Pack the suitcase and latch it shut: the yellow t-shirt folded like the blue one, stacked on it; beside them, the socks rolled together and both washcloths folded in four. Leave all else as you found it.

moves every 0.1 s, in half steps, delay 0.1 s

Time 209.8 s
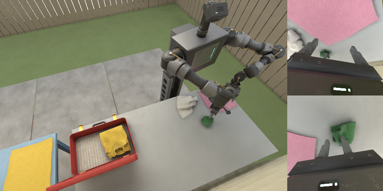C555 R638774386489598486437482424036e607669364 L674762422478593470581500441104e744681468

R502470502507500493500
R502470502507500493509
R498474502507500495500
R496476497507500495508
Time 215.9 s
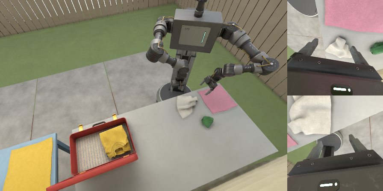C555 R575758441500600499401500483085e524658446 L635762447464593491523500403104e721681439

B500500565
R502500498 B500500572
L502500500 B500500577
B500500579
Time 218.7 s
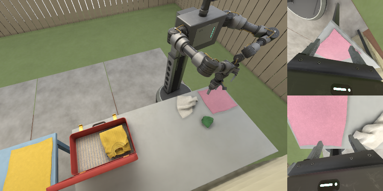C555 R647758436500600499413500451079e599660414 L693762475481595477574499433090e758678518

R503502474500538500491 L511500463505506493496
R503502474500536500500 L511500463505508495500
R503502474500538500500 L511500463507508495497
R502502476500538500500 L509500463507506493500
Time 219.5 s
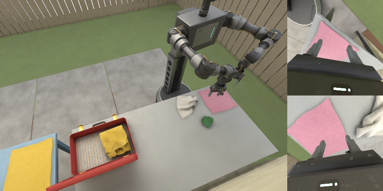C555 R649759426499600500400499502062e596664413 L697762460487598487567499426076e750673503

R505504474500538498497e498502498 L511500463505506493496
R505504474500538498500e498504498 L511500461505506493500
R503502474500536500497 L509500463505508493497
R502502476500536500500 L509498463505506493500
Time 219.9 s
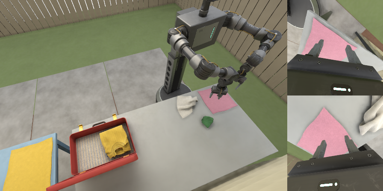C555 R650760421500600500404500528056e595665412 L699762452491599491564499423069e745671497

R502504476500536500500 L509500463505506493496
R502506476500538500500 L509500461507508493500
R504506476500538500495 L509500461505508493497
R504506476500538500500 L509498461505506493500
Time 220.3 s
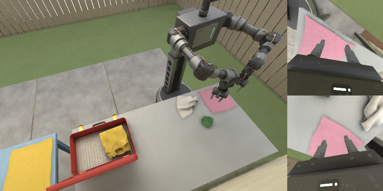C555 R650760417500600500413500549056e595667412 L701762445495600496560499420065e740670491

R504504476500536500500 L509500463505506493496
R502506476500536500500 L509500461505506495500
R502508476498536500496e504504503 L509504463503506496496
R502514476498536500500e507506503 L507510461500506498500
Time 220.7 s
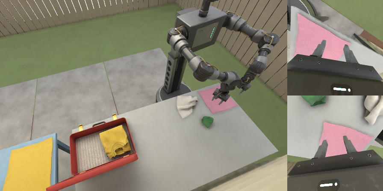C555 R651762411500600500431500573047e596669413 L703762436499600500556500417054e731669484

R504520476500538500500e509510506 L507518461500506498496
R502528476500538500500 L507526461500506500500
R505530474500538500496 L508530459498506500496
R504536476500536500500 L507538461498506500500
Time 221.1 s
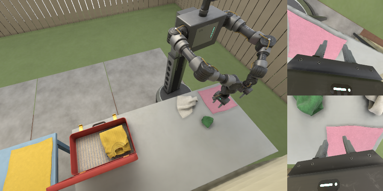C555 R652766407500600500450500586047e597671414 L704765430500600501553501415050e726670480

R504538478500536500500 L505540462
R502536480498534500500 L505538464500504500500
R501530482498530500500 L504532468500504500496
R503524486500522500500 L504524476
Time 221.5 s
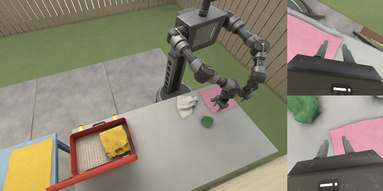C555 R652774402500600500476500597043e600679417 L706774421499600501549501413042e713678474

R502516490500514500500 L503516484498502498500
R501508496498508500500 L503510493
R500502498
L500500500500500500500
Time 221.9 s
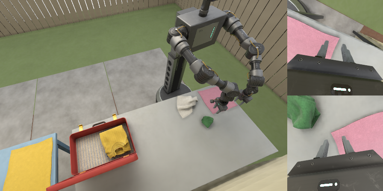C555 R653777400500600500485500599043e601681418 L706777418500600500548500412042e709680473

R500500500
hold
hold
hold
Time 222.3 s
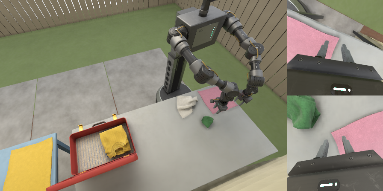C555 R653777400500600500485500599043e601681418 L706777418500600500548500412042e709680473

hold
L502498500
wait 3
R498510500502498500500 L500510500500502500500
R496518497 L503520496
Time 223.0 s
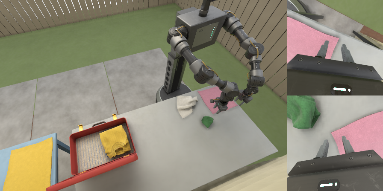C555 R653777400500600500485500599043e601681418 L706777418500600500548500412042e709680473

R494524497500498500500 L503526496500502500500
R494522497500498498500 L503524494500502500500
R496516499 L503514496
R498506500500498500500
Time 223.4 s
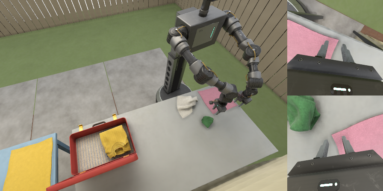C555 R652781399500600500483500599043e601684418 L707781417500600501547500412042e705684472

L500500500
hold
hold
hold
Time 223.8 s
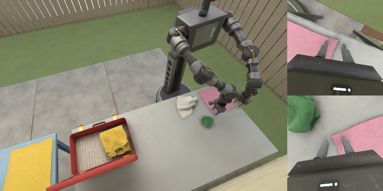C555 R652782399500600500482500598043e601684419 L707782417500600500547500412042e703684472

R500502502 L500500500
R500510502 L500508500498502500500
R498518502500498500500 L502518498498504500500
R498520500 L502522498
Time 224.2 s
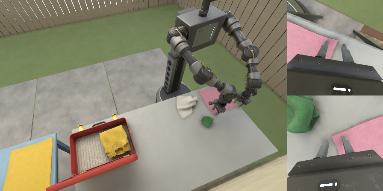C555 R651783399500600500482500598043e602685419 L707783417500600500546500411042e704685472

R498518500 L501518496
R498514500 L498512498
R498510500 L500508500
R498508500 L500508500
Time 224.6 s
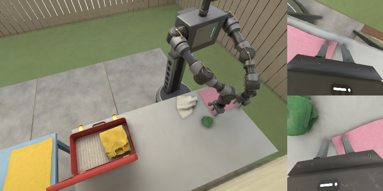C555 R651786399500600500482500598043e603687420 L707786417500600500545500411042e699689472

L500506500
R498506500
R498506500498500500493 L500506500500500500495
R498506502 L500506502
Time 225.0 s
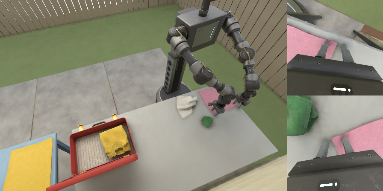C555 R651786399500600501482499598043e603687420 L707786417500600500545500411042e699689472

R497506504500500500489 L499506504500500500490
R497506504 L499506504
R499506504500500502495 L499506504500500500495
R499506506 L497506506
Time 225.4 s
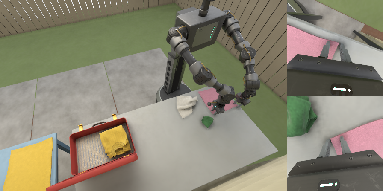C555 R651786400500600500482500598026e602687420 L707786417500600500545500411027e701688472

R499506506498500500495 L497506506500500500494
R497506506 L497506506
R497506504500500500494 L499506504500500500495
R497506506 L499506506
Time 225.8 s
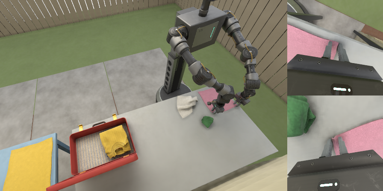C555 R651786401501600500482500598015e600687419 L706786418500600500545500411016e703687473

R499506504500500500495 L499506506500500500495
R499506506 L497506507
R499506506500500500497 L497506506500500500497
R497506506 L499506506
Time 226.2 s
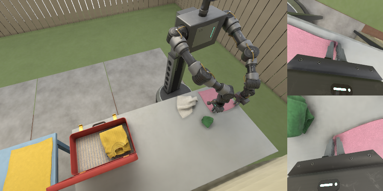C555 R651786403501600500482500598005e600687419 L706786419500600499545500411007e706687474

R497506506 L499506506
R497506506 L499506508
R499506506 L497508507
L497506506
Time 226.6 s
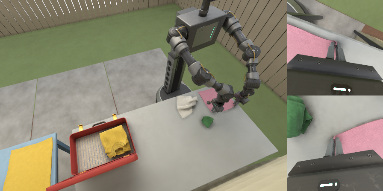C555 R650786403501600500482500598005e599687418 L706786420500600499545499411007e707686474

R499506504
hold
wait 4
R498502500 L500502502
R498494500500498502500 L500494502502500500500
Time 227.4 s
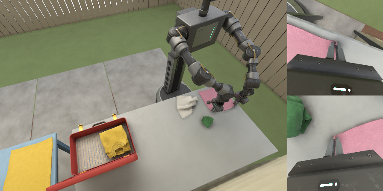C555 R650786404501600500482500598005e599687418 L705786420500600499545499411007e708686474

R498484500 L500486502
R500474502 L500476502500500500495
R497468507498498500500 L499468508496502497500
R497464514494498499500 L498462512494502497500
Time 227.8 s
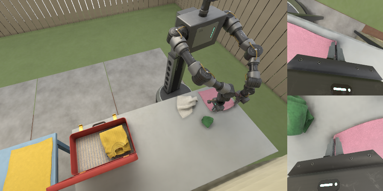C555 R650782404500600500481500598005e598685417 L705783421500600500545500411003e710684474

R495464517494498499500 L495462517494502499500
R494466521494498499500 L494464521494502499500
R492470523494498499500 L491470525494504499500
R492470523493498497500 L491470525494504497500
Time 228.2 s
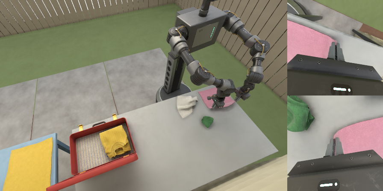C555 R649775407501600495479505598005e594681414 L704775424502600495543495410002e720678478

R491472525493496497500 L491474527494504497500
R489474528494496499500 L491474529493504497500
R490478531494496499500e495474493 L490478531492504499500
R492482533492496499500e499466494 L490480533494502499500
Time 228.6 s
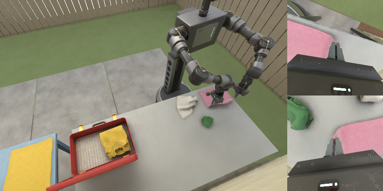C555 R647770413503599490477510597005e590678412 L702770430504599490541489409002e728674482

R490486533492496499500e501474496 L490486533494504497500
R488488532492496499500e500486498 L489488535493504497500
R487492534492496499500e504482499 L489492535491504496500
R487492534492496499500e514478503 L487492536491504496500
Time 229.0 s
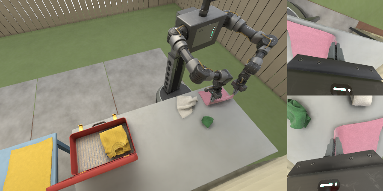C555 R645767419505599485475516595005e590673411 L700767437505599485539484409002e734673486

R489492537492496499500e514482503 L489494537493504497500
R489496537492496499500e515492505 L489496537493504497500
R489498537490496498500e521488506 L489498537491504496500
R489498535490496498500e532480512 L487498534491506496500
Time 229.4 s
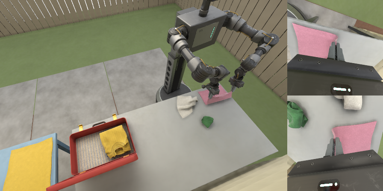C555 R643766427507598479472522594005e593670412 L698766444507598479536478409002e738672490

R487502536490496498500e534486514 L487502536491506496500
R489506537490496498500 L489506537491504494500
R489508535488496498500 L489510537491504494500
R489510535488496498500e545502523 L487512534491504494500
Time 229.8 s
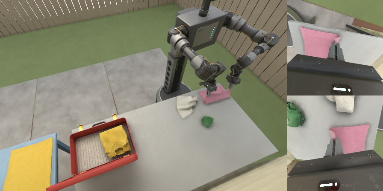C555 R641766434509596472470529591005e599668414 L696766451510596472532471410002e740674492

R487512534490496498500e552492528 L490512533491504494500
R490512533490496498500e553496532 L490512533489504494500
R490514531490496498500e554500537 L490514533491504496500
R490516531490496498500e558500539 L490516531491504496500
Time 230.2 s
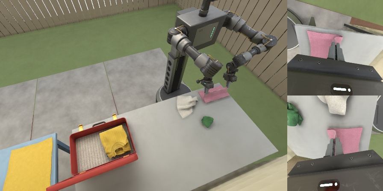C555 R638769441512593464468537587005e611668421 L693769459512593465528463412002e740678493

R491520529490496500500 L493522529491502496500
R491524529490498500500 L491524529491504494500e489526496
R491528527490498498500 L491528529493504495500
R491528525492498499500 L491528525493504495500
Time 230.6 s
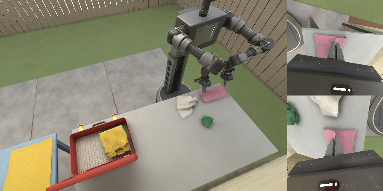C555 R637773446513590459467543584005e619671427 L692773464514590460525457413002e739682493

R492528523492496499500 L492530523493502497500
R492528523492496499500 L492528523493502497500
R492528521494498499500 L494528521494502497500
R495526517494500501500 L495524517494502497500
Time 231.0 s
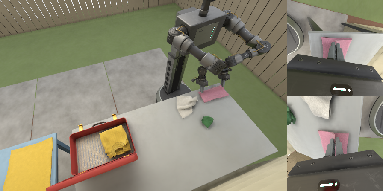C555 R635780451515588455466548581005e626681436 L690780469515588455522452415002e736691494

R496520509 L498520510
R499514508498498500500 L499514508
L499508504
R498502502 L498502502498500500500
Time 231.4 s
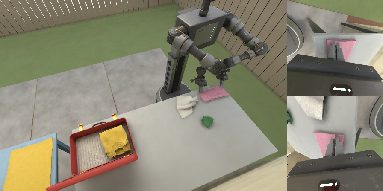C555 R634783453515587453465549580005e627684439 L690783471516587454522451416002e737694496

hold
hold
hold
R500500502500500500503 L500500502502500500510
R499500504502500500511 L500498502504500501514
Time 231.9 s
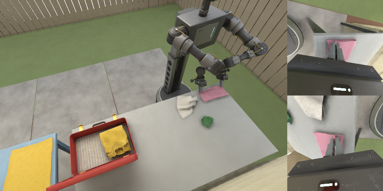C555 R634783453516587453465549580005e627685439 L689783471516587453522450416002e736695496

R497500507506500501500 L499498506506500501500
R494498511512502502503 L498498512509500504503
R488500520519502506500 L494500521515498507500
R487500528525500509504 L491500527519496508503
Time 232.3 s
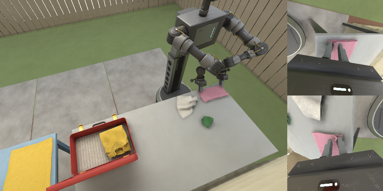C555 R634783455515589456465546582019e626684437 L689783472515589457522454414019e737694496

R487500528527498509500e461482458 L491500527523496508500
R488496522525498509503e461480458 L492496519523496508504
R490480512523496508500 L494484511521494510500
R493464503519492508504 L495470503517492509504e501456484
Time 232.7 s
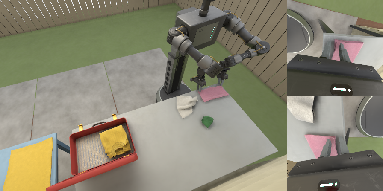C555 R631783460509596472462529588026e619681429 L688782477511595470527469409026e737691495

R495454495517490507500 L494460499517490507500e500450478
R493452493517490507504 L493458497517492507500
R490458490513490507500 L491462494513498505500
R490466486507488503503 L493468493508504501503
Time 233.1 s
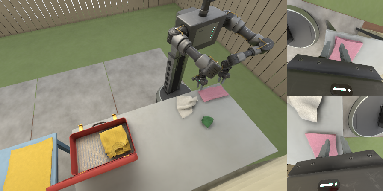C555 R629773459505599486455515588034e609670420 L686774477506598484534483408030e738681491

R489472484504488503500 L494474491506506501500e492470486
R486472479504488503504 L492476488506508501500e495464485
R484472479506486503500 L490476486506508501500e495464485
R482474474506486503504 L490476486506508501504
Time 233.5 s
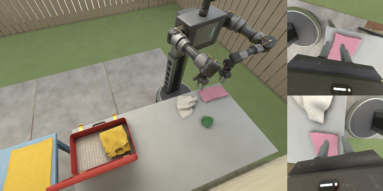C555 R627768456504599489448511585041e604665417 L685770475504599487531486406033e737676489

R479476472504486503500 L489476484506506501500
R477476469504488503503 L489476484506506501500
R475478469504488503500 L487478481506508501500
R476480465504488501504 L488482479506508501504
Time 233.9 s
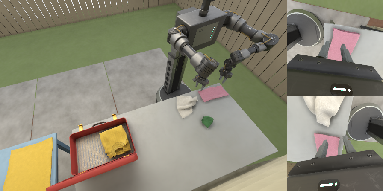C555 R623762450503600493439507579048e592658411 L682764472503600492525491404037e734669486

R472482462506486501500 L486484479506508501500
R471482458506486503504 L486486479506506503500
R470486456504486503500e441478487 L484486477506506503500
R470488456504488503500e443480489 L484488475506508501503
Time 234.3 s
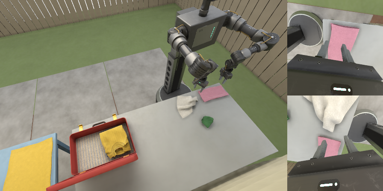C555 R618759443502600496433504574056e582655408 L680761468502600495521495402041e732667484

R469492458504488503500e441482489 L486492477506508501500
R470494462504490503504 L486494479506506501500
R477498469502492502500 L489498484504504501500
R486498477502494500500 L492498488
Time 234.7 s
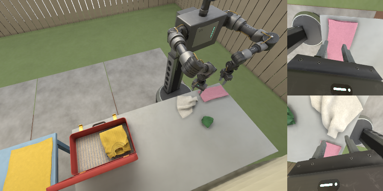C555 R611757434500600499426501567060e570652406 L677760463500600500516500401044e728666481

R492500488
hold
hold
hold
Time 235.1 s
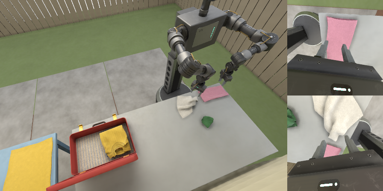C555 R610757431501600500425500566060e567652406 L676759462500600500515500401044e727665481

L500500500
R500498500 L500500500500502500500
R498498498 L496500497500506500500
R495496493 L491500494500510500500
R492494488 L485500491500518500500
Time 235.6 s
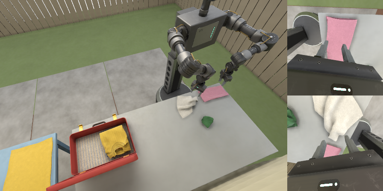C555 R610757431500600500425500566060e566651406 L675759461500600500512500401044e727665480

R490492486500500500503 L480500488500526500500
R487492483 L474502485500532500500
R487492481 L470502484500534500500
R485490481 L468504484500536500500
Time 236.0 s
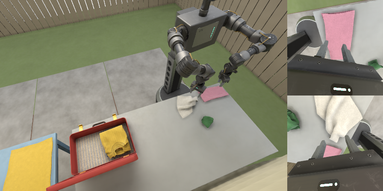C555 R607755428501600500425500566063e562650406 L671760459500600500491500400044e722665477

R485490481e477500502 L468504484500538500500
R485492481e477502502 L469506482500538500500
R487492481500500500503e479500502 L467506482500536500500
R487492483 L467506482500536500500e463496483
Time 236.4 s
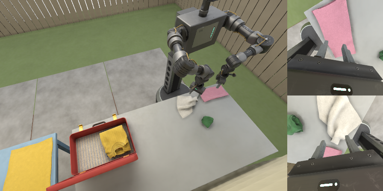C555 R604753424500600500425500566066e557649406 L664761455500600500465500406044e715666473

R487494483 L466508484500536500500e461494482
R487494483 L466510486500538500500
R486496485500502502500 L464512485500538500500
R486494485 L464510483500536500500
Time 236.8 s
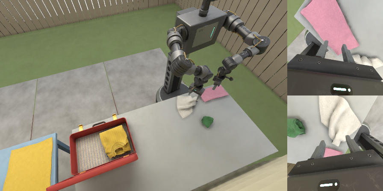C555 R602752420500600500425500566066e553648406 L657763452501600501442501419044e707665470

R486498485500500500504 L464512483500536500500
R486498485 L463512483500536500500
R486498485 L463514483500536500500
R488498486 L463520483500538500500
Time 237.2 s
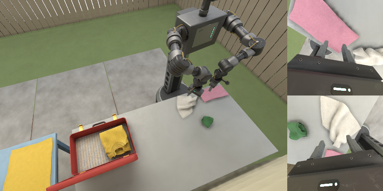C555 R599752417500600500425500566070e550648406 L650765448501600501423501436044e698666467

R488500486e484510501 L463528483500538498500
R488500488e482514501 L460538484500536498500
R488500490e478518500 L458546484500536498500e444544494
R488500490 L462546485500532498500e453558499
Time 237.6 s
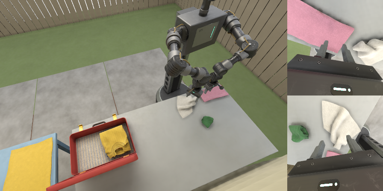C555 R597752415500600500425500566070e546650406 L642773445502600501409503458044e687671466

R492500490 L468542486500528498500e459554502
R495498493 L476532489500522498500e470540507
R496500497 L483524493500516500500e475530503
L491512496498508500500e487514502
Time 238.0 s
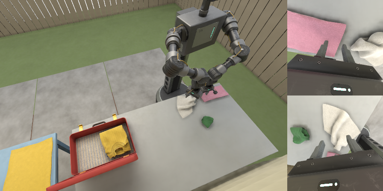C555 R595752413500600500425500566070e543650407 L636780442503600502404504474044e680680466

Le498508502
hold
L502500500500500500500
hold
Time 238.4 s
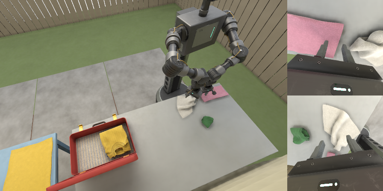C555 R595752413500600500425500566070e543650407 L636780442504600501403504475044e680681467

hold
L500506502
L498516502500500498500
L498524502
